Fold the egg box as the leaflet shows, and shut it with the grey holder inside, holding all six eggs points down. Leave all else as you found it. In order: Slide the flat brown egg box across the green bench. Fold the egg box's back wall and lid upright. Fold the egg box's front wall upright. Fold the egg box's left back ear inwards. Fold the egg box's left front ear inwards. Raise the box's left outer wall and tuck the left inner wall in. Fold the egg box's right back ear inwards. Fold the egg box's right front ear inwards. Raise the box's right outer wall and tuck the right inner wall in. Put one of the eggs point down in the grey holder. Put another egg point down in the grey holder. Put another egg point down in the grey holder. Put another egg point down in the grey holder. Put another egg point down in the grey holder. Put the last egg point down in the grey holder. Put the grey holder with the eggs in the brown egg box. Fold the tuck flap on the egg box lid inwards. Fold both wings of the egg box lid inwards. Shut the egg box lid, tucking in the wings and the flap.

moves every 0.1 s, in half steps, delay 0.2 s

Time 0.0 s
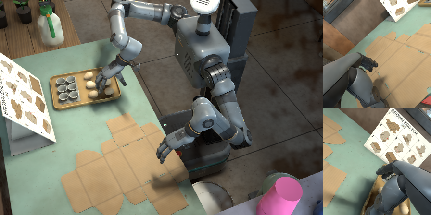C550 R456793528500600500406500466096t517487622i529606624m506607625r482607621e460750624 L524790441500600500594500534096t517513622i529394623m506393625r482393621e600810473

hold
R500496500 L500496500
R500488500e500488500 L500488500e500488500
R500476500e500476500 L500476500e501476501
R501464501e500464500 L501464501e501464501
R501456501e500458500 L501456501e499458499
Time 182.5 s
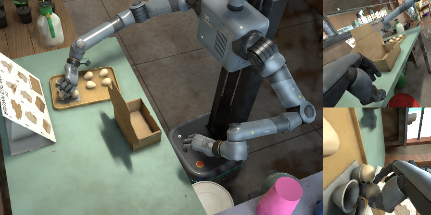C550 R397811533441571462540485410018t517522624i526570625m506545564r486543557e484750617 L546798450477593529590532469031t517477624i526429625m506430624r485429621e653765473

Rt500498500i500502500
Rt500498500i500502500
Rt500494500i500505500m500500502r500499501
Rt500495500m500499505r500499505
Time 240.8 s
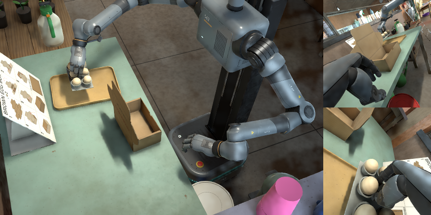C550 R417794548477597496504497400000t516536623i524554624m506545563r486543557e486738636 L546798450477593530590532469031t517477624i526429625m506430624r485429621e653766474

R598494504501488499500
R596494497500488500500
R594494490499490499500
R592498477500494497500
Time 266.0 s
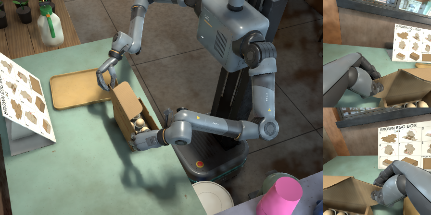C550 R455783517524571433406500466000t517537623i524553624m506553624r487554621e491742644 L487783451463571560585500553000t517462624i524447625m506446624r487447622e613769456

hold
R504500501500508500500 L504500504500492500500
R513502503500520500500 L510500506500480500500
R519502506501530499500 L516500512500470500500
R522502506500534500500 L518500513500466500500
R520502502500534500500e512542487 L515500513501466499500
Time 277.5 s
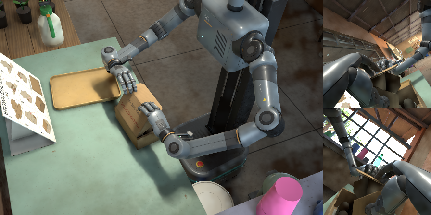C550 R480782513539561431524421444062t517507624i527587624m506585625r484580621e510780622 L500783478458561567538579452064t517493624i527413625m506413625r484413621e606740440

R513518503504472501500 L510516509496526499500
R510522504504468501500 L509522508496530499500
R511522502506468502500 L509522511497530497500t500498500
R514522502506468505500 L509522511494532498500
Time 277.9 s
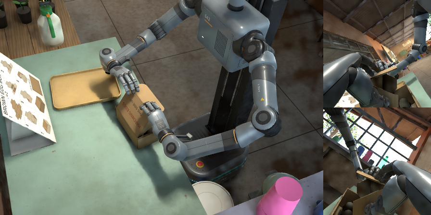C550 R481784514545562436530422445063t517507624i527587624m506585624r484580621e507779619 L502784479465563570534578447064t517494624i527413625m506413624r484413621e603740441

R511522502506472505500t500501500 L509520511491530498500
R507514501504482504500 L505514507494518498500
hold
Lt499497500
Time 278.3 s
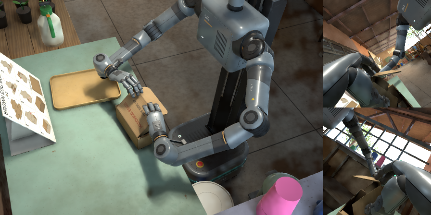C550 R484788515557565450544425451063t517506624i527586624m506586624r484580621e501775612 L505789481482566573523575438065t517494624i527413625m506412624r484413621e593742442

hold
hold
L492498501496494499500t499500500i500496500m500497500r500497500
L483496498490486496500t499507500i501491500m500491500r499491500
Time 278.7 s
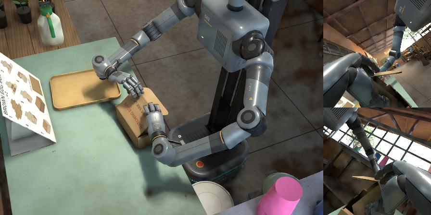C550 R485789515558566452546425452064t518506624i527586624m506585624r484580621e500774611 L505789481485567573522574437065t517494624i527413625m506412624r484413621e592742442

L480496496488484495500t499512500i501488500m500487500r499489500
L480498496490484496500t499513499m500491500r499491500
L483502498493484496500t499509499m500496500
L487506499493486496500
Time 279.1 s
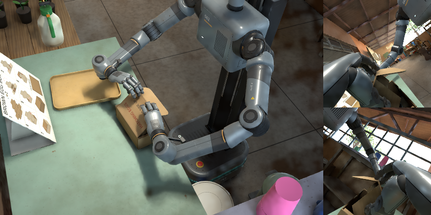C550 R485789515557566452546425452064t517506624i527586624m506585624r484580621e500774611 L502789480480572567530569434085t517504624i528403625m506402625r483403621e594739441

L493510502494488498500
R501500501 L495512503496490499500t499498500
R505494507 L496514504496490499500t499497501
R511486515 L496514504496492499500t500496501
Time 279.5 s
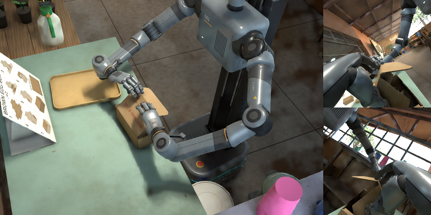C550 R485789515557566452546425452064t517506624i527586624m506585624r484580621e500774611 L499790480476575561537566434094t517511622i528401625m506400625r483401621e596739441

R526478528501506501500e523514544 L499510504499496499500t500495501
R542474531501514501500 L500510503t500495501
R554486521503524503500t499500500i500502500m500502500r499508500 Li500501500
R560502508503532505500 Li500502500
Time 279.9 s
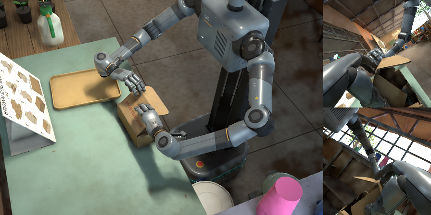C550 R487786518556567452546426451063t517506624i527585624m506585625r484580621e502775616 L498792480474577558542563435091t516508623i528400625m506400625r483401621e598739441

R561510500503534505500 L500508503501500501500t501497501
R564510497503534505500 Li500503501
R564508497502536504500
R562508499502536504500e577512552 Lt501497500i500503501
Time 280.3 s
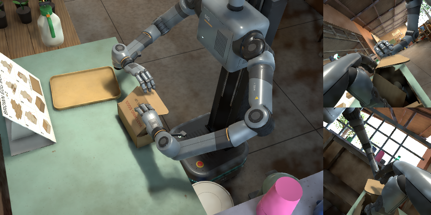C550 R499786521542570443536429439064t517506624i527587624m506587625r484587621e514780632 L498793480473577558542563435090t516507623i529400624m506400625r483401621e598739441

R564510497503534505500e574506546 Li500504501
R562508493503534505500
R555510477502528504500 Lt500497501
R547514456500518503500
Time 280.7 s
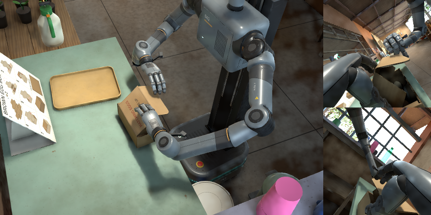C550 R512787520523573436521432430064t517506624i527587624m506587625r484587621e530782644 L498793480473577558542563435089t517506623i528400625m506400625r483401621e598739441

R538518430500510503500 Li500504501
R529520419 Lt501497501
R518512444 Li500504501
R504504480 Li500504500
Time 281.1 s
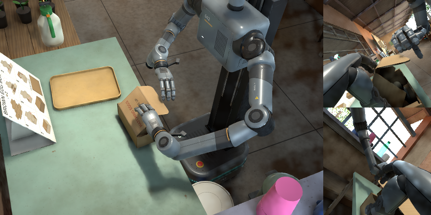C550 R523790511510574434512433427064t517506624i527587624m506587625r484587621e534784643 L498793480473577558542563435089t516506624i528400625m506400625r483401621e598739441

Lt500498500i500504500
hold
Li500504501
hold
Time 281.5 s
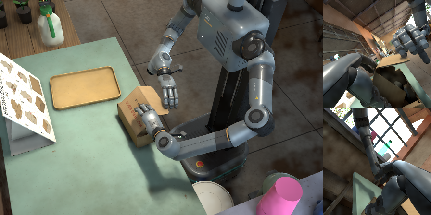C550 R525792504510574434512433427064t517506624i527587624m506587625r484587621e532786637 L498793480473577558542563435088t517505624i528401624m506400625r483401621e598739441

hold
R499502499 Lt500498500
hold
Lt500498500
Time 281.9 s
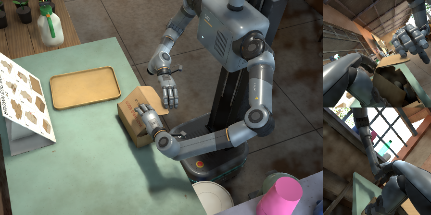C550 R525792504510574434512433427064t517506624i527587624m506587625r484587621e532786637 L498793480473577558542563435088t517505624i528401625m506400625r483401621e598739441

hold
Lt500499501
R497510497500504500500 L499502504500504500500
R492530491500510500500 L498504506500510500500i500503501
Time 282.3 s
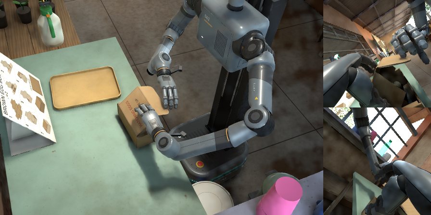C550 R525792503510574434512433427064t517506624i527587624m506587625r484587621e532786637 L498793480473577558542564435087t517505623i528401625m506400625r483401621e598739441

R483542483500510500500 L498504506500512500500
R472542480500506500500 Lt500499500
R463532481 Li500500501
R461522481 Li500499500
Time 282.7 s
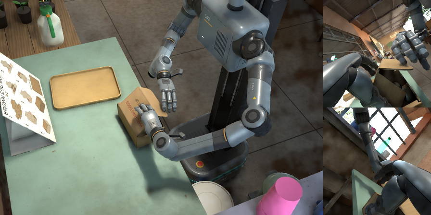C550 R523797501507574434508433426064t517506624i527587624m506587625r484588621e534788635 L498793481476577560538564433087t517505624i528404625m506400625r483401621e595740441

R468512485r500499500
R483506493 Li500499499
hold
hold
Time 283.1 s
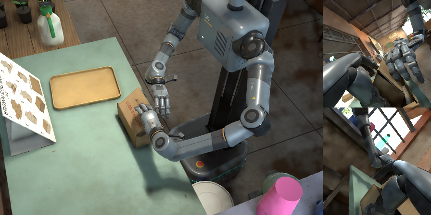C550 R516802497506574433508433426064t517506624i527587624m506587625r484588621e533789630 L498793481477577560538564433087t517505624i528403626m506400625r483401621e594740441

R490498496 Lt501501500
R481496494
R484496494 Li500500499
hold
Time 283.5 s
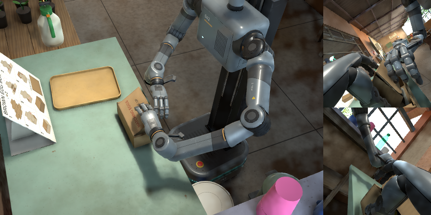C550 R515802497506574433508433426064t516506624i527587624m506587625r484587621e532789629 L498793481477577560538564433087t516505624i528401625m506400625r483401621e594740441

Rr500502500 Li500501500
Lt500502500
L501502501
R497500500499504499500r500503500 L501502501499502499500t500502499
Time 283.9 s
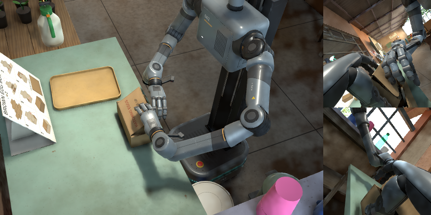C550 R513802496506574434508433426064t516506624i527587624m506587625r484586621e531789628 L498793481477577560538564433088t517505624i528400624m506400625r483401621e594740441

R497508500499514499500 L502504504493508496500
R497516500500522500500r500503500 L502506510484514494500i500502501
R500518503500518500500 L502510513480518493500t501503499
R502514504 L504510514477520490500t501504499
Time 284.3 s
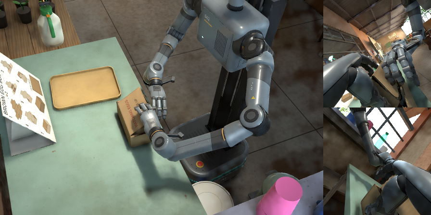C550 R513803496503574433503433426064t516506624i527587624m506587625r484587621e534790629 L498794481480579558537561430087t517504624i528400624m506400625r483401621e592738441

R504516504 L504512514475518489500
R509516502 L502514513475516492500t501505499
R506510502500502500500 L503510508483510495500
Lt500506499
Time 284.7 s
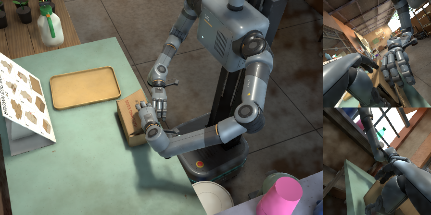C550 R514806496499574433499433426064t516506624i527587624m506587625r484588621e536790630 L498795483491587548532548418086t517504624i528402625m506400625r483401621e587734442

Lt500506499i500499500
Lt500507499
hold
Lt500508498i500498500
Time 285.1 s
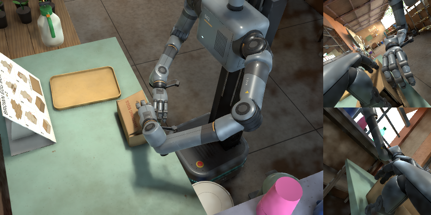C550 R515808497498574433499433426064t516506624i527587624m506587625r484587621e538790630 L499795484494590543529542414085t517504624i528403625m506400625r483401621e585733442

hold
R500496503 L501506501497500497500t500509497
R514490518 L498506506491498495500t500509497
R528482538 L492508509486496495500t500509497i500500499
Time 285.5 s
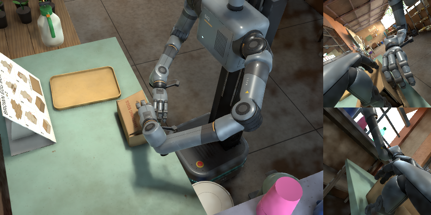C550 R515808497498574433499433426064t516506624i527587624m506587625r484587621e538790630 L499795484494590543529542414086t517503624i528401625m506400625r483401621e585733442

R529476552 L494508510481498494500
R519474557r500499500 L495508509478502494500i500502500
R508476558 L495510509478506494500t499506499
R499474558 L498514509477506493500i500504501
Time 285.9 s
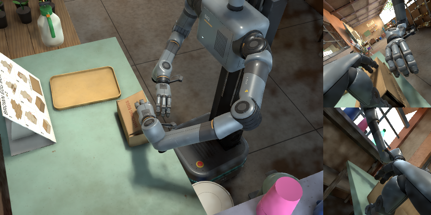C550 R519804505498574433499433426064t516506624i527587624m506587625r484589621e542787641 L498796485497594534532533411091t517507623i529399624m506400625r483401621e583729442

R494472558 L501516508474506493500
R491470559 L505522510473506492500i499507501m500502500
R488470559 L505526510470506489500i499509502
R484470558e524472542 L505530510467508489500t499512498i499510503m500504502
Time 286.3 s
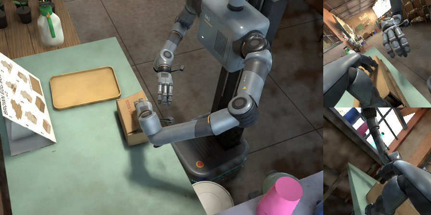C550 R519798518498574433499433426064t516506624i527587624m506587625r484588621e545781652 L497796486501597524530522407089t517502624i529396623m506398624r483401621e580726442

R482472556e526474537 L508538509464508489500t498513497i499512503m500506502
R482474554 L509544511461508487500t498515497i498515504e458466514
R488484535 L508546509464508487500t498518496i498518505m500511504
R491494516 Lt498521495i498522506m500514505
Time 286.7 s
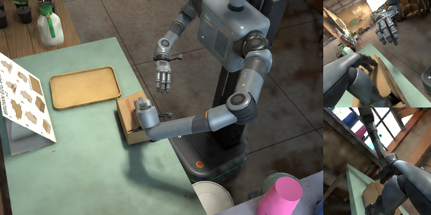C550 R517792529498574433499433426064t516506624i527587624m506587625r484588621e549776659 L497796486503599517528515405088t518498625i529392622m506394622r483401621e578724443

L510548506t498522495i498524506m500516505
L510548506465506488500t498522494i497525505m500516505
Lt497523494i497526505m500517505
Lt497524494i497528505m500519505
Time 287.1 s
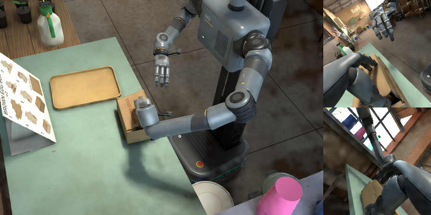C550 R516790534498574433499433426064t516506624i527587624m506587625r484588621e552773662 L496796487503599516528514405088t518498625i529392622m506394622r483401621e577723443

Lt497524493i497529504m500520504
Lt497524493i497530504m500520504
R494502498 Lt497523493i497530503m500520504
R491502498 Li497530503
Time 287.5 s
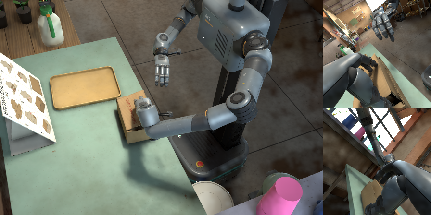C550 R516790534498574433498433426064t516506624i527587624m506587625r484588621e552773662 L496795488502599517528516405088t518500624i529395623m506396624r483401621e578723443

Li497531502m500520503
L511548499i497532502
Lm500521503
L510548501i497533502
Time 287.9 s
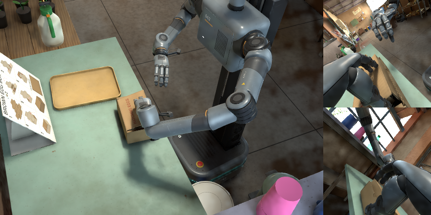C550 R515790534498574433498433426064t516506624i527587624m506587625r484588621e551773662 L496795488502598518528516405088t518501624i529396624m506398624r483401621e578723443

L508542499464508487500i497534502m500522503
L506530500474506490500t497521494i497535502
L504518498483502493500t497520494i497535502m500522502
L501506499486500495500t497518494i497533501
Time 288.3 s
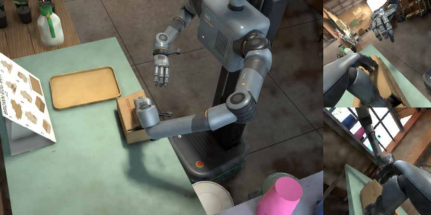C550 R515790534498574433498433426064t516506624i527587624m506587625r484588621e551773662 L496796488501598519528518406088t518502624i529397624m506398625r483401621e578724443

L501500493489498498500i497530500
L499500486490494496500t498513496i498524500m500510499
L497500482493490496500t499507498i498518500m500503499
L494498479496488496500t500504499i499512500m500491499
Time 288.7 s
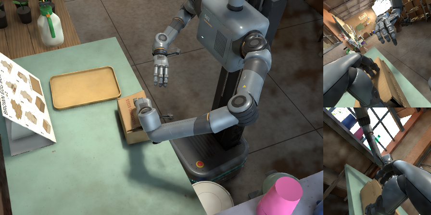C550 R514790534498574433498433426064t516506624i527587624m506587625r484588621e551773662 L496794488499596526530525408080t516511621i527412626m506415627r483401621e581726442

L496498483497490497500t500503499i500505500m500484499
L498500490t500502500i500499500m500484499
Lt500497501i502484500
Lt501494502i502479498m500495499
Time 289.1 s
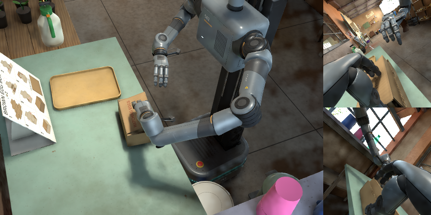C550 R514790534498574433498433426064t516506624i527587624m506587625r484588621e551773662 L495794484498596529538528412080t516515620i526425627m506411626r483401621e583726441

L500500500t501492503i502482498
Lt501492503
Lt501492502i500495499
Lt501493502
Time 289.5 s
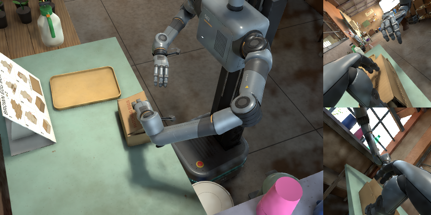C550 R514790534498574433498433426064t516506624i527587624m506587625r484588621e551773662 L495794484498596527538525411092t516510622i528404625m506401625r483401621e583725441

Lt501494501
hold
hold
hold
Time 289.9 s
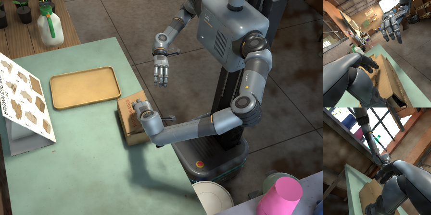C550 R514790534498574433498433426064t516506624i527587624m506587625r484588621e551773662 L495794484498596527538525411088t517505624i528401625m506401625r483401621e583725441

hold
L507504507500498500500t499499501
L515508510
L513514509496502499500t500499500
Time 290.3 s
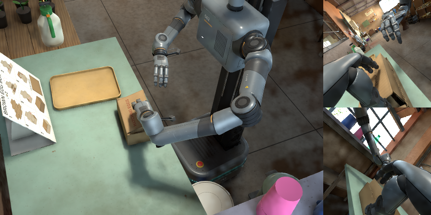C550 R514790534498574433498433426064t516506624i527587624m506587625r484588621e551773662 L495794484498596527538525411087t517504624i528401625m506401625r483401621e583725441

L507516507494506498500
L502512504494506498500t501499500
Li500501500
hold
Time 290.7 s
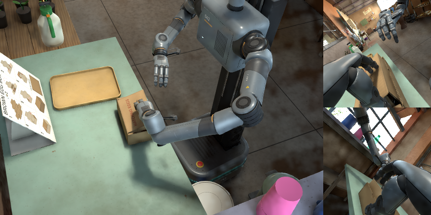C550 R515790534498574433498433426064t516506624i527587624m506587625r484588621e551773662 L498796485500597524537523410088t517505624i528400625m506401625r483401621e583725441

Lt500499500i500501500
L500502500
R500500500 L500508503496502499500
L502516504494504498500t499500500i500502501
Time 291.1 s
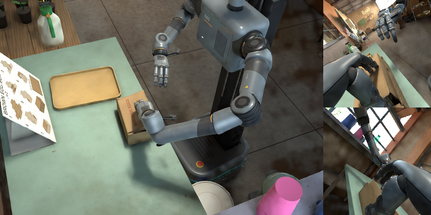C550 R515790534498574433498433426064t516506624i527587624m506587625r484588621e551773662 L498797486500597523536522409088t517505624i528400624m506401625r483401621e583725441

L502518504491506498500
L502516504491506498500
L502518504491504498500
L501520501493502496500
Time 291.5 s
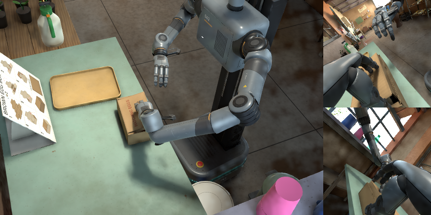C550 R515790534498574433498433426064t516506624i527587624m506587625r484588621e551773662 L498799486502598519534517408088t517505624i528401625m506401624r483401621e581725442

L501520501
hold
Li500499499
hold
